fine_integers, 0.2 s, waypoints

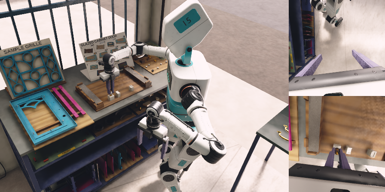R 513 -160 79, -1 0 -100, -78 -63 0, 17. L 260 420 168, 0 0 -100, -79 61 0, 128. Base. Camera 350 1222 1123, -4 -79 -61, -100 2 4
51278,-16039,7904,28336,-13554,-106,1710,25985,42049,16827,-13785,28208,-50,12800,0,0,0

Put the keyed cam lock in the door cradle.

51276,-16040,7404,28344,-13556,-86,0,25989,42052,16827,-13784,28208,-50,12800,-8,-1,-1
